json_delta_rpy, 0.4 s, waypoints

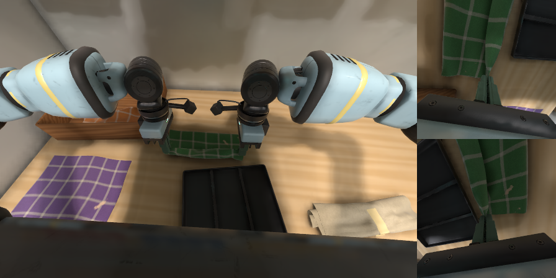R 439 -85 47, -16 -1 -99, 99 0 -16, 2. L 436 143 48, -17 -1 -99, -99 0 17, 2. Base. Head 3 55. Camera 208 4 429, 57 3 -82, 5 -100 0

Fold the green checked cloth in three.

{"right": {"position": {"x": 22.2, "y": -0.4, "z": -1.2}, "rotation": {"roll": 0.2, "pitch": 7.2, "yaw": 0.0}, "grip": 0.01}, "left": {"position": {"x": 24.7, "y": -0.1, "z": -1.9}, "rotation": {"roll": 0.2, "pitch": 6.7, "yaw": 0.0}, "grip": 0.00}, "base": {"forward": 0.1, "left": 0.0, "turn_left": 0.0}, "head": {"pan": 0.8, "tilt": -0.9}}
